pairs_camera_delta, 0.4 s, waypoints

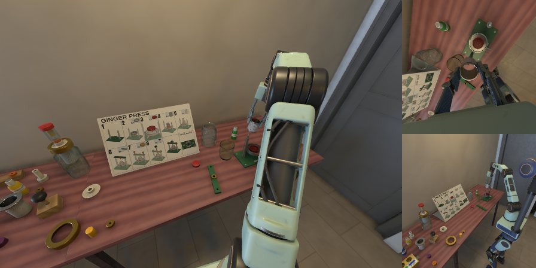R 276 -65 729, -12 76 64, 89 37 -27, 48. Base. Camera 1574, 0 -80 -60

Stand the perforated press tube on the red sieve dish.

position x=+38 y=+23 z=+37 rotation rx=+0.2 ry=+0.2 rz=-0.1 grip=-6
